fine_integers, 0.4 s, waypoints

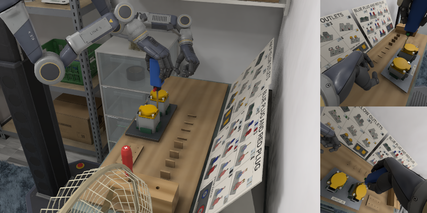R 492 19 247, 0 -3 -100, 100 1 0, 35, tips 14 21 124, 21 71 125, 4 72 125, -12 72 122, -28 68 109. L 521 207 143, -27 -42 -87, -84 54 0, 6, tips 18 -32 107, 18 -62 108, 6 -44 74, -10 -40 66, -22 -39 59. Base. Camera 817 -887 743, -28 78 -55, 95 33 -1
49229,1929,24664,21957,22126,-338,3549,1450,2140,12415,2070,7136,12514,407,7244,12496,-1211,7163,12170,-2769,6827,10938,52121,20675,14336,12753,-23349,3403,642,1766,-3167,10668,1797,-6234,10789,619,-4385,7397,-994,-4044,6625,-2171,-3937,5912,0,0,0

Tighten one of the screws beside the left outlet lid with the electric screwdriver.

49168,1819,24229,22005,22104,-427,2076,1685,4148,11964,1976,5983,12260,454,6480,12286,-1224,6890,12128,-2761,6813,10936,52173,20667,14295,12756,-23348,3390,636,1759,-3172,10675,1796,-6216,10777,615,-4396,7419,-995,-4047,6639,-2167,-3942,5874,1,11,2
